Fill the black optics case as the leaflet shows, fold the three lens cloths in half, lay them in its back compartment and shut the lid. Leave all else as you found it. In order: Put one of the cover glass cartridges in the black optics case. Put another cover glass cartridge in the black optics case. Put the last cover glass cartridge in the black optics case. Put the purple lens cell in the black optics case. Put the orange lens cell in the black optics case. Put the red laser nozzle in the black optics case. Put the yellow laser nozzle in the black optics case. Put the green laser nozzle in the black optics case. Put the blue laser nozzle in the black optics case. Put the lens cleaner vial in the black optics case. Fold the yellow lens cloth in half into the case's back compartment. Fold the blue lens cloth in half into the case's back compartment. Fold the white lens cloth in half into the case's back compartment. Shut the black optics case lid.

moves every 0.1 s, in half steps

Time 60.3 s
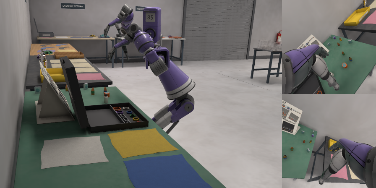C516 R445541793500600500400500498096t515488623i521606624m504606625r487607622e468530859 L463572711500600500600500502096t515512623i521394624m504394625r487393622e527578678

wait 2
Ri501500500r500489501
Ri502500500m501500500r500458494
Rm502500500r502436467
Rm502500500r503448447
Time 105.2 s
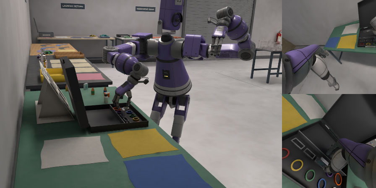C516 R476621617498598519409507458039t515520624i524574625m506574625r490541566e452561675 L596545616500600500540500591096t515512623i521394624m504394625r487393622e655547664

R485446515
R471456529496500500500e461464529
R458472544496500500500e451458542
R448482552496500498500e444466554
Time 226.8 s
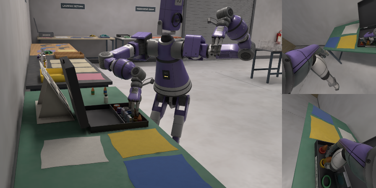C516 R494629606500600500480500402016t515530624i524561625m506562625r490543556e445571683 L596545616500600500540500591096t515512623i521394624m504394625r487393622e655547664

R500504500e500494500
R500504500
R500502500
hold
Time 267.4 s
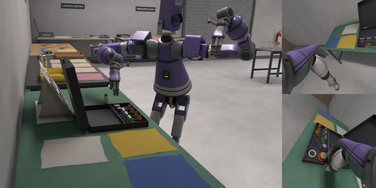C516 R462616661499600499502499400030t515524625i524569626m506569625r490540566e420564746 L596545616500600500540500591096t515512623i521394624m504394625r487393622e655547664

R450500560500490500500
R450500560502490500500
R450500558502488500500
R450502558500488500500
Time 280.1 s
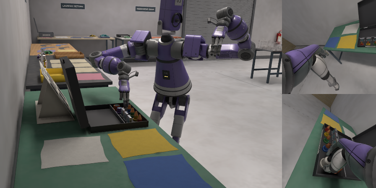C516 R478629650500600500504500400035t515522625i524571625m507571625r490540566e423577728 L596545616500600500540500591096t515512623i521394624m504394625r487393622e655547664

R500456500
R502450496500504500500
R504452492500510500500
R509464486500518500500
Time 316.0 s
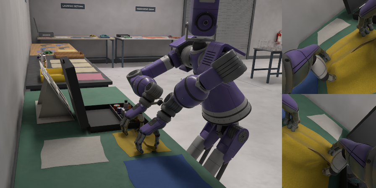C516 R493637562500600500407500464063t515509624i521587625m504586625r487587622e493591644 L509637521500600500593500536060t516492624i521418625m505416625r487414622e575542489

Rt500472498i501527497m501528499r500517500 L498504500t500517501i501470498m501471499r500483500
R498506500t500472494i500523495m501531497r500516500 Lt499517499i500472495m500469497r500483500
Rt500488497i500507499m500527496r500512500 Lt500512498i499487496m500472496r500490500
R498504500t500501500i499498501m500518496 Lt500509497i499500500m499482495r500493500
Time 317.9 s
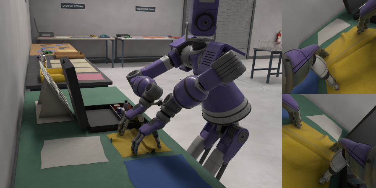C516 R492638562498600499407498464096t515488623i521606624m504607625r487607622e493591644 L508637520499600499593501536096t515512623i521394624m504393625r487393622e575543489

Lm500513502
Lm500513502
Rm500488502 Lt500499500
hold
R502506500 L502506500m500513502
R498506498 L498506500
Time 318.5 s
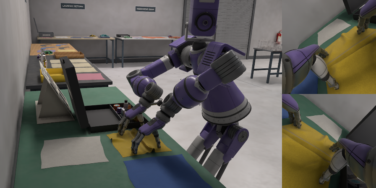C516 R492638562498600499407498464096t515488623i521606624m504605626r487607622e493591644 L507637520499600499593501536096t515511623i521394624m504394626r487393622e574543489

R494506496 L496506498t500501500
R492506496 L496506496
R492506496m501493501 L494506496t500501500
R492506496t500499500m501496501 L492506496m500507501
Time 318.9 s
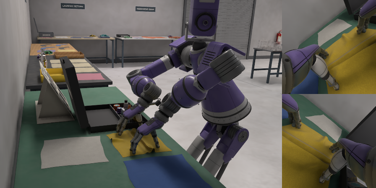C516 R490637561498600499407498464096t515490624i521606624m504598626r487607622e493591643 L506637520499600499593501536096t515512623i521394624m504401626r487393622e573542489

R492506496t500498499m501499501 L492506496m500504500
R492504496m500502500 L492506496m500501500
R490506496m500505500 L490504496m500498500
R488506494m500508500 L488504494m500495500
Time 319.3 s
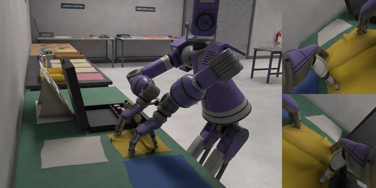C516 R488637560499600499407499464096t515488623i521606624m504594626r487607622e493591643 L504637519500600500593501536096t515512623i521394624m504405626r487393622e572542490

R486504495m501512500 L488504494m500492500
R486504495m501514499 L486504495m500489500
R490504496m501514498 Lm500487500
R494504498m500512498 Lm500486499
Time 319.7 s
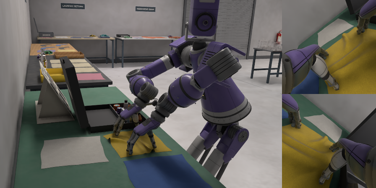C516 R486637559499600500407499464096t515488623i521606624m505607625r487607622e493590643 L502637518500600500593500536096t515512623i521394624m504401626r487393622e571541490

Rm500509498 L496504498m500486499
Rm499502500 Lm500487498
Rm499498500 Lm500491498
Rm500495501
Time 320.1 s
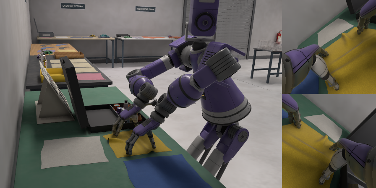C516 R486638559500600500407500464096t515488623i521606624m504611624r487607622e493590643 L502637518500600500593500536096t515512623i521394624m504388624r487393622e570541490

Rm500495501
Rm500495501 Lm499500500
R500498500m500495501 L500498500m500502500
R500494500 L500494500m500503501
R500490500 L500490500m500504501
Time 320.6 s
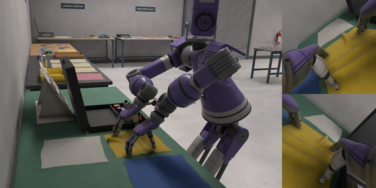C516 R486637559500600500407500464096t515488623i521606624m504605626r487607622e493590643 L502637518500600500593500536096t515512623i521394624m504389624r487393622e570541490

R500488500m500501500 L500488500m500504501
R500488500 L500488500
R500488500 L500488500m500502500
R500490500 L500490500
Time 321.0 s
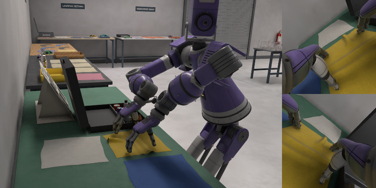C516 R486634559500600500407500464096t515488623i521606624m504606626r487607622e492589643 L502634518500600500593500536096t515512623i521394624m504393625r487393622e571539490

hold
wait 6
Lr500502500
Li501500500m501500500r500525500
Li502500500m502500500r501555484
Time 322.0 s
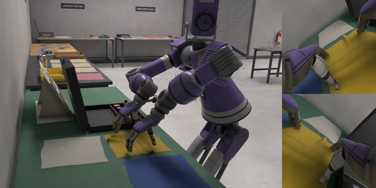C516 R486634559500600500407500464096t515488623i521606624m504606626r487607622e492589643 L502634518500600500593500536096t515512623i521394624m504393625r487400622e572539490

Lr502560458
Li502500500r503540446
Lr502512463
Lr501502483
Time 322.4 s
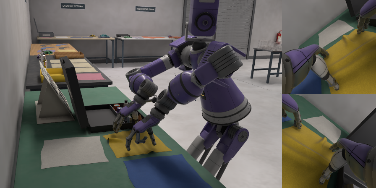C516 R486634559500600500407500464096t515488623i521606624m504606626r487607622e492589643 L502634518500600500593500536096t515512623i524394624m506393625r490460571e572539490

Lr500500495
hold
Rr500498500
Ri501500500m501500500r500477500
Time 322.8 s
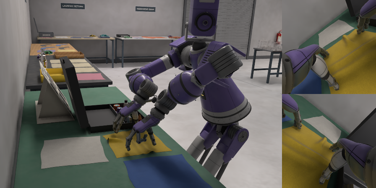C516 R486634559500600500407500464096t515488623i521606624m504606626r487605622e492589643 L502634518500600500593500536096t515512623i524394624m506393625r490460566e572539490

Ri502500500r501447485
Rm502500500r503438455
Rr503459446
hold
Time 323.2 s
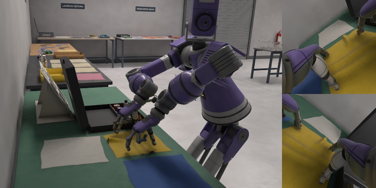C516 R486634559500600500407500464096t515488623i523604625m506606626r490540575e492589643 L502634518500600500593500536096t515512623i524394624m506393625r490460566e572539490

Ri501502499
Rr500500495
Rt500507502i501497501m500497500 Lt500497501i500508501m500504500
Rt500512502i500493500m500491500r500500499 Lt500492501i500513501m500509500
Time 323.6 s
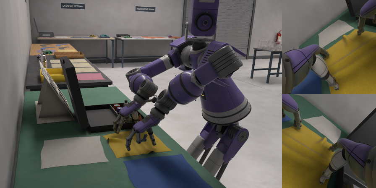C516 R486634559500600500407500464096t515491624i524601626m506604626r490540566e492589643 L502634518500600500593500536096t515511623i524399625m506395625r490460566e572539490

R502500500t500514502i500491500m500489500 Lt500488501i500515501m500512500
R502500502t500510500i500492499m500489500 L502500502t500489500i500513500m501512500
R504500502i500491499m500489500 L504500504t500489500i500511500m501512500
R504500502i500490500m500488500 Lt500488500i500506500m500512500
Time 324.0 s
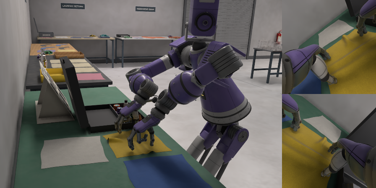C516 R486634560500600500407500464070t515505625i523589625m506590626r490540566e492589643 L502634519500600500593500536068t515496624i524416625m507411625r490460566e572539490

R504500502t500491499i500499500m500499500 L502500502500502500500t500493500i500504500m500505500
R502502502502502500500t500509500i500491500m500491499r500500499 L502502502t500495500m500505500
R502502502t500503500i500498500m500497500r500499500 L502504502t500498500i500503500m500502500
R502504500500500500500t500506499i500496500m500495500 Lt500489500i499506500m500506500r500500498
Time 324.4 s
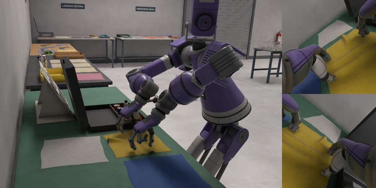C516 R487634560500600500406500465060t515507625i523582626m506582625r490540566e492589642 L503634519500600500594500535056t515490624i524419625m506417625r490460566e572539490

R502504500t500503499r500500501 L500504500t500497500i500502500m500501500r500500499
R500506502t500507500i500494500m500494499r500501499 L500506500t500501500i500498500
R500506500t501524497i499486498m500487497r500500497 L500506500t500504500m500499500r500500501
R500506500t500501500i500501500m500501500r499500500 L500506500
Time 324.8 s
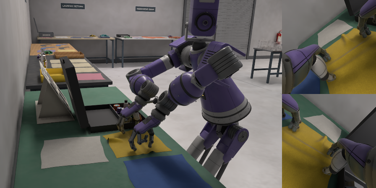C516 R487635560500600500406500465038t515520624i523573625m506574624r490540564e493590643 L503635519500600500594500535054t515488624i524418625m506418625r490460566e572540490

R500504500t500497500r500500501 L500504500
R500504500 L500504500
R500504500t500496500
R500504500 L500502500
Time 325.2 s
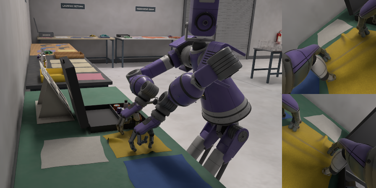C516 R487636560500600500406500465054t515512625i523582626m506582625r490540566e493590643 L503636519500600500594500535055t515488624i524418625m506418625r490460566e571540490

L500502500
hold
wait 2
R500502500 L500502500
R500504500 L500504500
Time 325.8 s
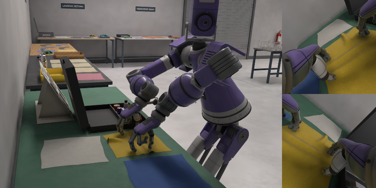C516 R487636560500600500406500465055t515512625i524582626m506582625r490540566e493590643 L503636519500600500594500535055t515488624i524418625m506418625r490460566e571541490

R500506500 L500506500
R500506500 L500506500
R500506500 L500506500
R500506500 L500506500
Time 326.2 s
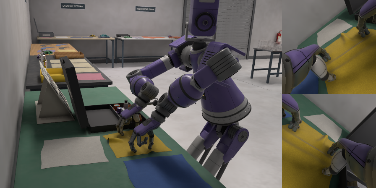C516 R487637560500600500406500465055t515512625i523582626m506582625r490540566e493591643 L503637519500600500594500535055t515488624i524418625m506418625r490460566e571541490

R500508500 L500506500500500500500
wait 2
Rt500504500i500497500m500497500 Lt500496500i500503500m500503500
Rt500506500i500495500m500495500 Lt500494500i500505500m500504500
R500506500
Ri500495500m500495500 Li500505500m500505500
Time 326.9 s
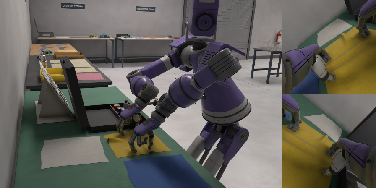C516 R487637560500600500406500465052t515512625i524579626m506579625r490540566e493591643 L503637519500600500594500535052t515487625i524421625m506421625r490460566e571541490

Rt500501500i500495500m500495500 Li500505500
Ri500495500m500495500 Lm500504500
Ri500494500m500495500 Lt501500500i500505500m500504500
Rt500501500m500495500 Lm500504500
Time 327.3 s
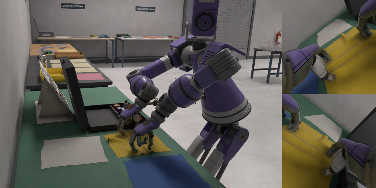C516 R487637560500600500406499465049t515511625i524578626m506573625r490540566e493591643 L502637519500600500594500535049t515487625i524422626m506425625r490460566e571541490

Ri500494500m500495500 L502504500i500505500m500505500
Ri500498499m500495500 Lt500499500i500505500m500505500
Rm500495500 L502506500i500505500m500505500
Rm500495500 Li500506500m500504500
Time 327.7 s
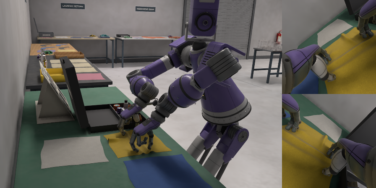C516 R487637560500600500406500465045t515512625i524576625m506568625r490540566e493591643 L502637519499600500594501535046t515488625i524423626m506431625r490460566e571542490

R502504500m500495500 Lm500505500
Rm500495500 Li500502500
R502506502t501506499i500499500m500498499 Lm500505500
Rt501510499i500496500m500496498r500500497 Lm500505500
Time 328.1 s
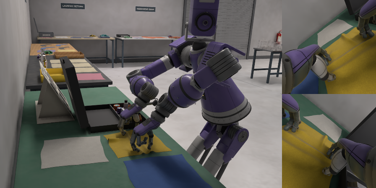C516 R487637560499600500406499465042t515514624i524575625m506566625r490540566e493591643 L502637519499600500594501535043t515487625i524424626m506436625r490460566e571542490

hold
R500506500i500496500m500496499r500500497 Lm500505500
Rt500507500i500496500m500497500r500500497 Lm500505500
L504508502m500506500
